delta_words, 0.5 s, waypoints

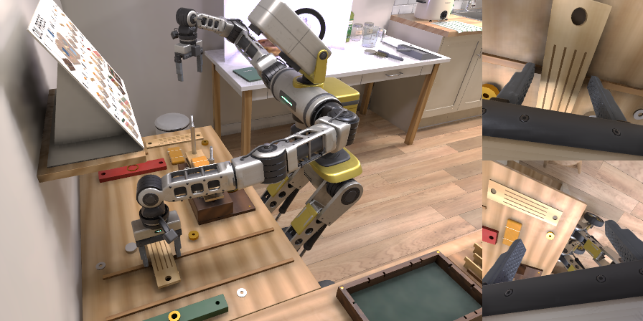R -191 484 1325, 0 100 0, 53 0 85, 110. L -195 717 609, 2 100 -6, -92 0 -39, 74. Base. Camera 1539, 1 56 83, 100 -2 0

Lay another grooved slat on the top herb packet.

R right 0 L right 0 close 28 B500500500
